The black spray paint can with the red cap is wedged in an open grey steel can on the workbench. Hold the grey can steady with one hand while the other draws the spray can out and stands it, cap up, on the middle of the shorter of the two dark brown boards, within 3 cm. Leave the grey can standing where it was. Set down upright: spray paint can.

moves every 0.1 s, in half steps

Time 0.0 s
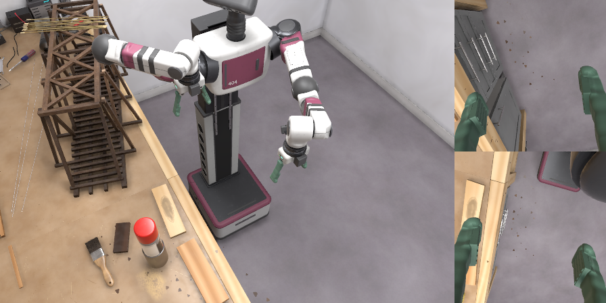C554 R472722456500600500587500549100e413669465 L551747408500600500587500549100e565708465

hold
R502502500
R506506494500504496500
R514514486500510492500
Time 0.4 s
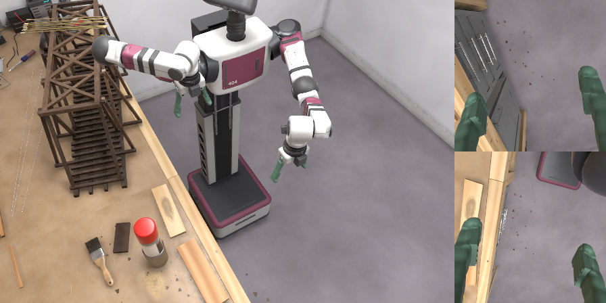C554 R473723455502600500588498547100e413669464 L551747408500600500587500549100e565708465

R525524477500516486500
R535532469501520480500
R545540465503526474500
R551548461507534470500
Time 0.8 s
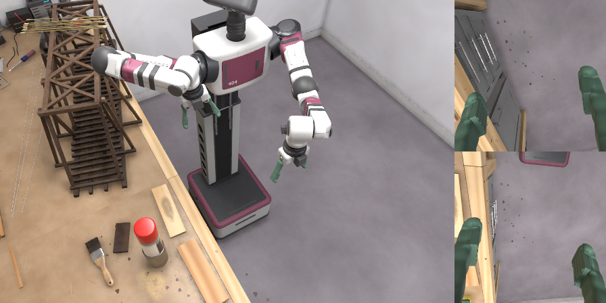C554 R482731448518598500594482530100e413674458 L551747408500600500587500549100e565708465

R557554460509542464500
R561556460511548458500
R561556460515552452500
R559556462521558449500e479590479
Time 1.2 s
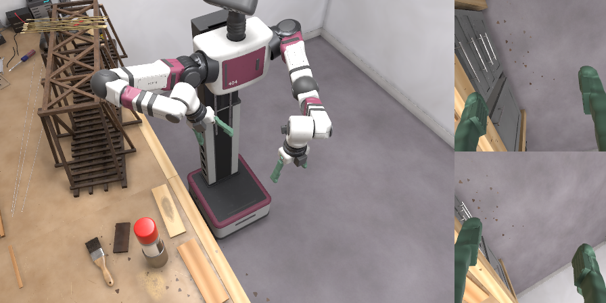C554 R495744439549587498587451491100e409689450 L551747408500600500587500549100e565708465

R553552463527562447500e478576499
R543548469530564445500
R533540473532566443500
R517532476534564441500
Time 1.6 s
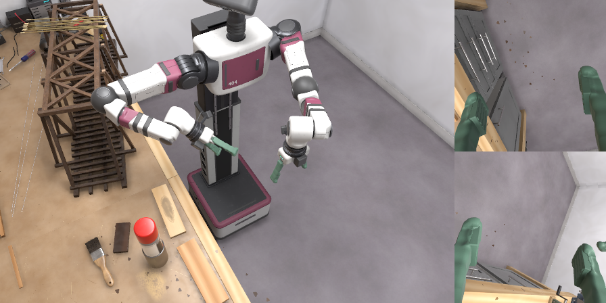C554 R503754432578561484543430443100e404708453 L551747408500600500587500549100e565708465

R499524480536562441500
R480518485534560443500
R500498502500500500500
hold
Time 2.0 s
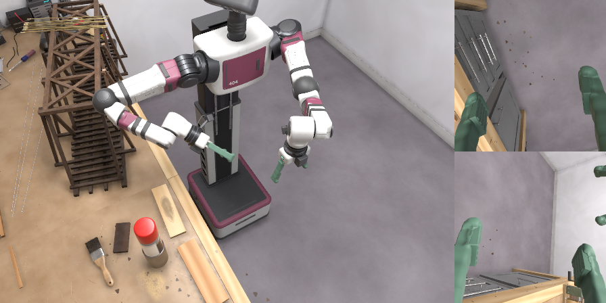C554 R503756431583551477524431432100e400716458 L552747408500600500587500549100e565708465

R496500500
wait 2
L500498502
R500492500e500494500 L500492502e500492500
R500478500e500480500 L500478500e500478500
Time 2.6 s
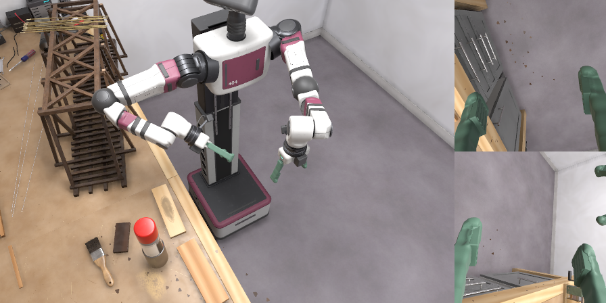C554 R503755431583551477524431432100e400715458 L551746408500600500587500549100e565707465

R496464502e500456498 L498462500e500464500
R498452502e502436496 L498452502e500454500
R500450502e502432494 L500452502e500452500
R502454502e502446498 L502456502e500456500
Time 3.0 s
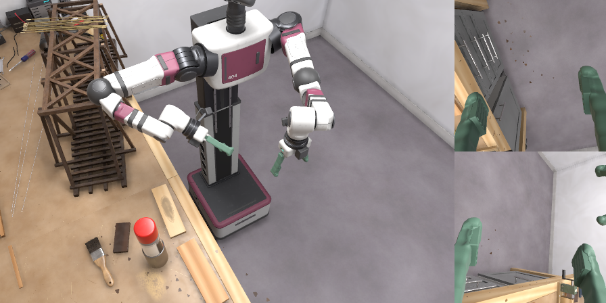C554 R502745431583552478525431432100e401702457 L551736408500600500587500549100e565698465

R502460500e500462502 L502460500e500460500
R500462500e498466502 L500464500e500462500
R498460500e500460500 L498462500e500460500
R500464500e498474504 L498464500e500462500
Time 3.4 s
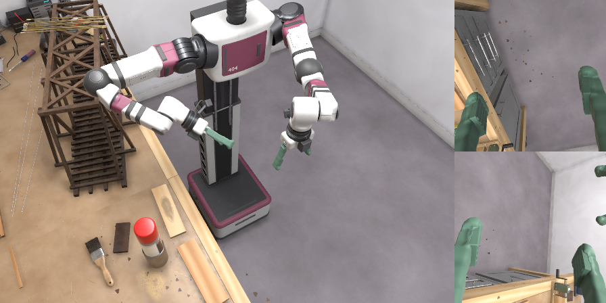C554 R502736431583552478525431432100e401693457 L551727408500600500587500549100e565688465

R500476502e496504510 L500476500e500474500
hold
hold
hold
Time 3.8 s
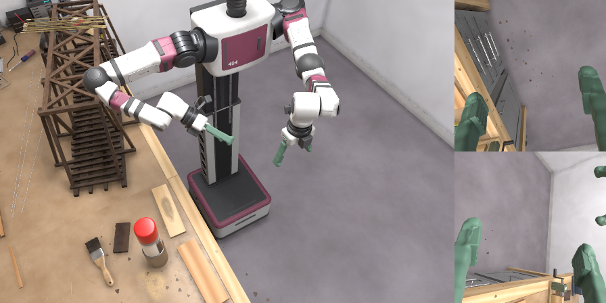C554 R502733431583551477525431432100e400694459 L551724408500600500587500549100e565685465

hold
hold
L500500504500498504500
L498502506502496508500
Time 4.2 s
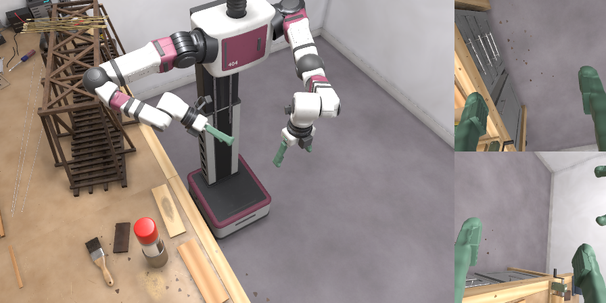C554 R502733431583552478525431432100e400693458 L551724408499600500587501549100e566686465

L494506506504494514500
L492510508503490520500
L492514512505488526500
L492514514507486530500
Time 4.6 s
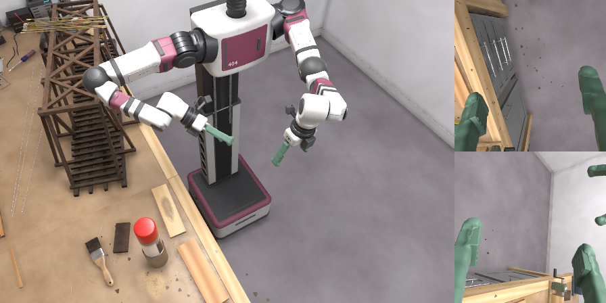C554 R502733431583552477525431432100e400693458 L549727410484599503583512555100e569690465

L490510514507484532500
L490510516509484532500
L492508518509484532500
L494506518509484532500
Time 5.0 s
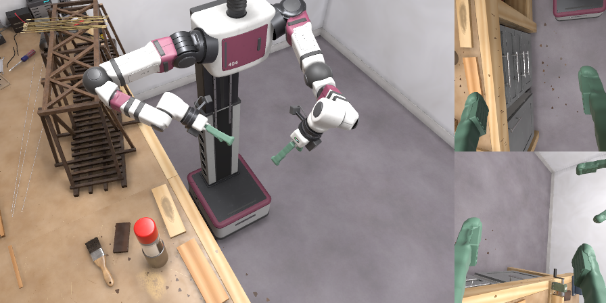C554 R502733431583552478525431432100e400693458 L547729413460591505570527566100e575697467

L496504518509486532500
L497502520511486532500
L499502522511486532500
L501502524511486532500
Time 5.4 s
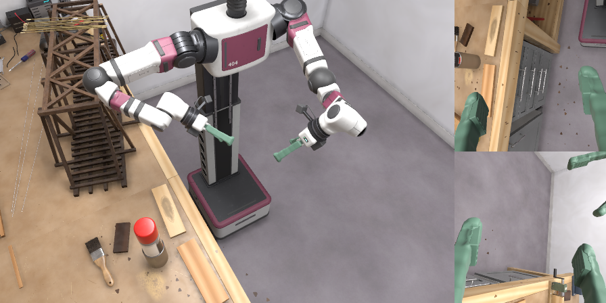C554 R502733431583552478525431432100e400693458 L546729418438578506554537576100e580706471

L503500528511486532500
L503500530513486532500
L505500532513488532500
L507498534513490532500
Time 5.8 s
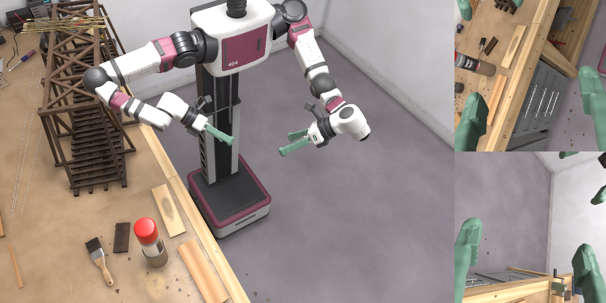C554 R502733431583552478525431432100e400693458 L548729424420560505535540584100e584717476

L509500536515490532500
L511500540515490532500
L511500544515490532500
L511500546515492532500
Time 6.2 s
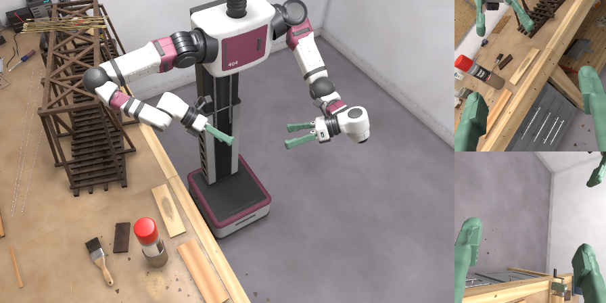C554 R502733431583552478525431432100e400693458 L550729433408538503518537591100e587729485

L511500548517492532500
L511500552517494532500
L513500554517494532500
L513498554517494532500
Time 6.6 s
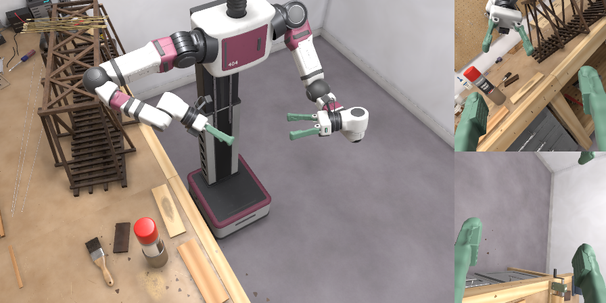C554 R502733431583552478525431432100e400693458 L553729444401514501505527596100e587740496

L513498554519496531500
L512500556519496531500
L512500556517496532500
L513498554517498532500
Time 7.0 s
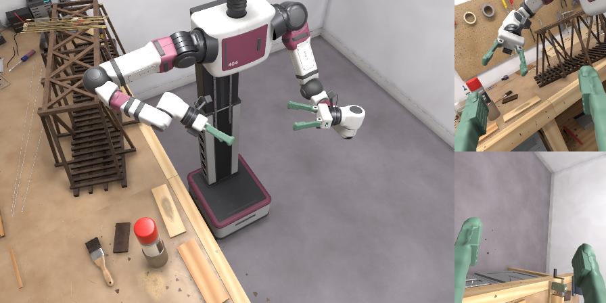C554 R502733431583552478525431432100e400693458 L556729457401490497495513599100e584750510

L511498546515500526500
L509498536513500520500
R500500498 L507498524510500516500
L504498516506500510500
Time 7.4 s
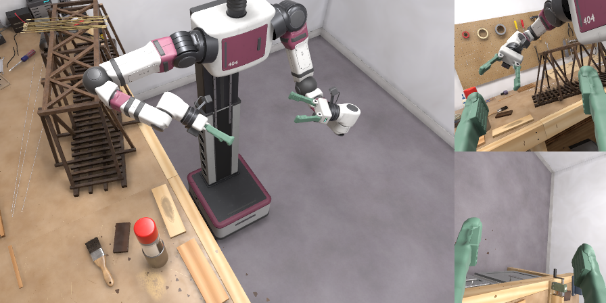C554 R502733431583552478525431432100e400693458 L558729465404474494493501600100e581754519

hold
hold
hold
R502496492498502498500
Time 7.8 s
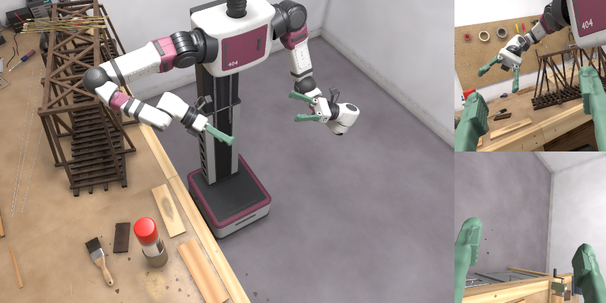C554 R502733431583552477525431432100e400693458 L558728466404473493493500600100e581755520

R505482460492510490500
R506452408483524474500
R504412356473538457500
R493372326466544441500e519524476
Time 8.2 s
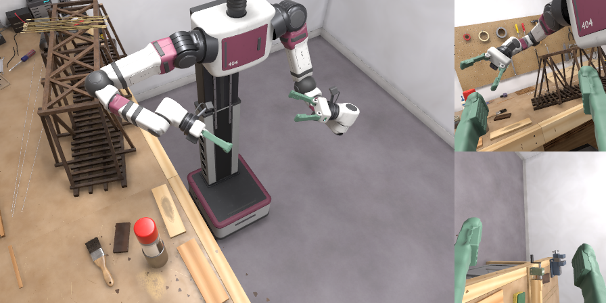C554 R503722412585532458499420439100e402697456 L558728466404473493493500600100e581755520

R473340323462542427500e521530473
R450324345458536421500
R437330382458526427500
R436356422462516437500
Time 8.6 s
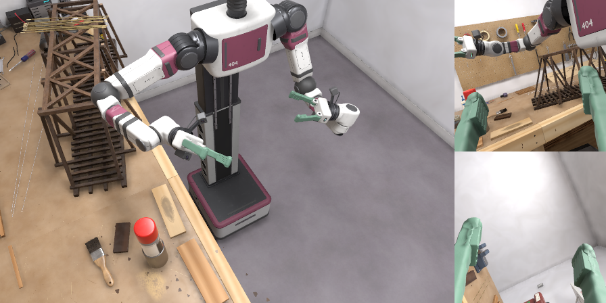C554 R494686379572471437443423471100e407702449 L558729466404473493493500600100e581755520

R447394455469510451500 L500500502
R467440479481506471500
R486474492490502488500
hold
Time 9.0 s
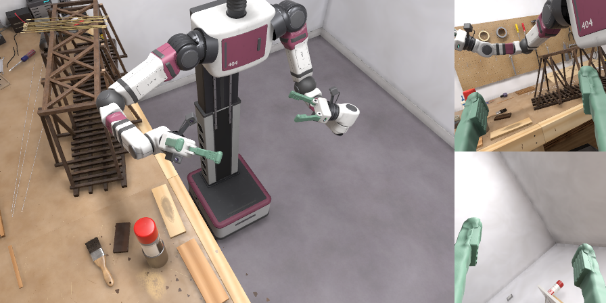C554 R487671372560446440426435484100e410705446 L558729466404473493493500600100e581755520

L500500502
hold
hold
R500506498500502496500
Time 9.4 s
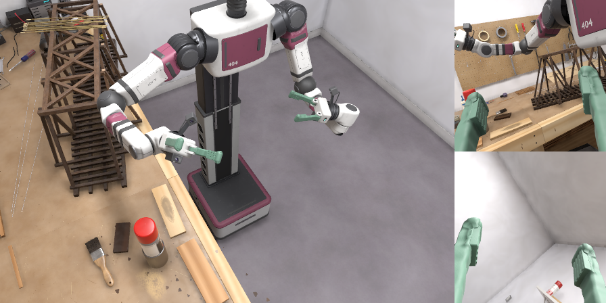C554 R486670372559445441425436485100e411706445 L558729466404473493493500600100e581755520

R502514496500506494500
R504528494502510490500
R506542494502512486500
R504560500504516482500
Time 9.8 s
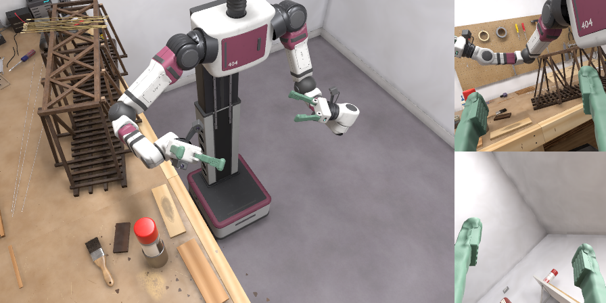C554 R487678371548441436418443491100e416719446 L558729466404473493493500600100e581755520

R500572506509518478500
R490580514513518478500
R482582518515518480500
R471580521515518480500
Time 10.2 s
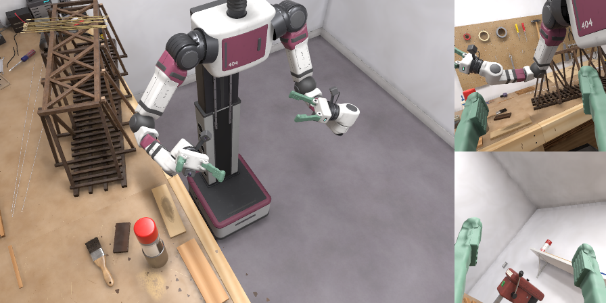C554 R485696374528441424409458499100e427740455 L558729466404473493493500600100e581755520

R463578523517518480500
R459578521519518480500
R455576521518518482500
R453576521518518484500
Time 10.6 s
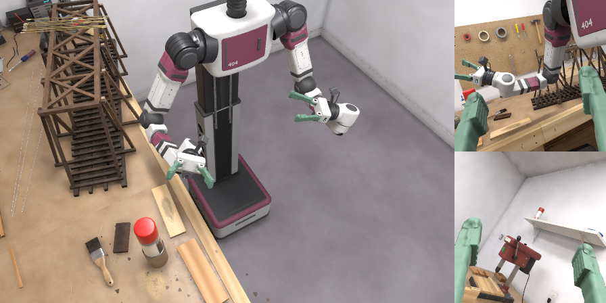C554 R476711379511448415405470506100e432750470 L558729466404473494493500600100e581755520

R451574519520518485500
R452574517520518485500
R452576517520516487500
R450576515522514487500
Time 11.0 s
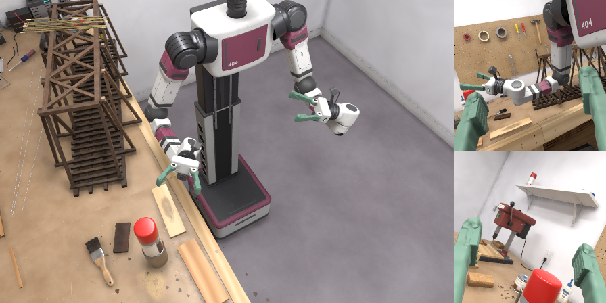C554 R464731383492464407403480516100e434754482 L558729466404473494493500600100e581755520

R450576511522512485500
R454578505522510485500
R454580499522508485500
R456578491522506483500
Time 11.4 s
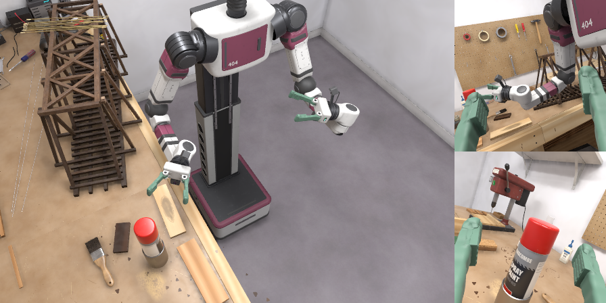C554 R453748384483482403403489520100e433754488 L558729466404473493493500600100e581755520

R458574483522504483500
R467564479520502485500
R473552477516500486500
R480536481512498490500
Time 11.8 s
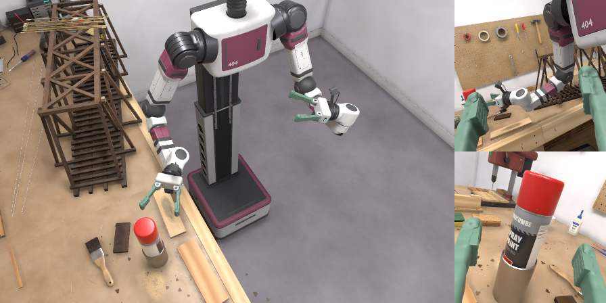C554 R446761379481497402402498519100e431753487 L558729466404473493493500600100e581755520

R488520488508498494500
R496510494504500496500
hold
hold
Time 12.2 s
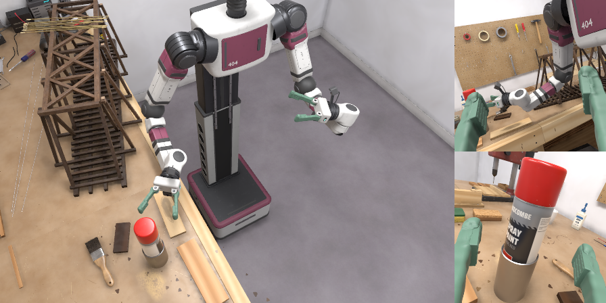C554 R445763378481500402402500519100e431753485 L558729466404473493493500600100e581755520

R500498500
hold
R496502490
R495506478
R491508458
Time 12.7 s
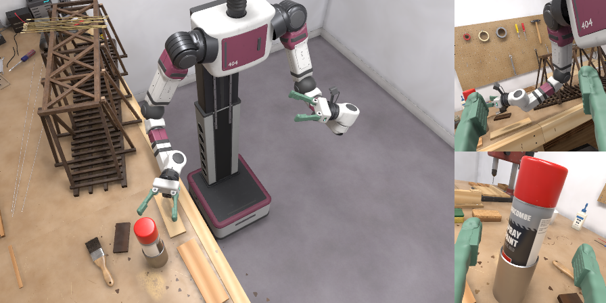C554 R445764376481500402402500519100e431753483 L558729466404473493493500600100e581755520

R488508438
R486508428
R486506424
R486502426
